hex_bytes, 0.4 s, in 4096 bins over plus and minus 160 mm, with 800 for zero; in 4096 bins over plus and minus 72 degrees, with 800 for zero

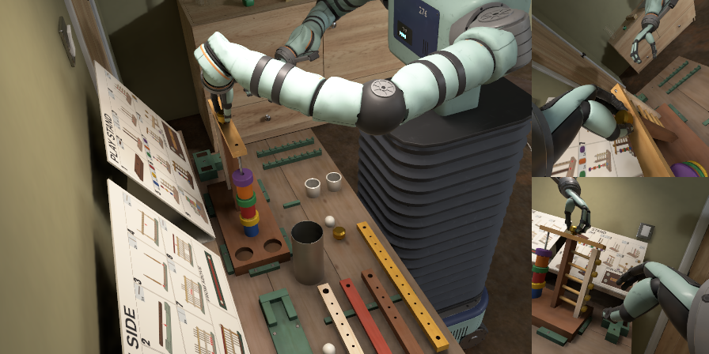R -73 672 1137, -27 71 -66, -85 -50 -19, 46, tips 12 10 105, 18 69 105, 4 68 105. L -138 574 902, 1 100 0, 36 -1 -93, 18, tips 12 -24 104, 18 -54 105, 3 -55 105. Base. Camera 882, -6 64 77, 100 9 0

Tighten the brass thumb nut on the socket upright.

80D7FC8018008008006DE8008008008008008008008008008108028058027F831D98F80986D8018027A98027FF79A7FD800800800
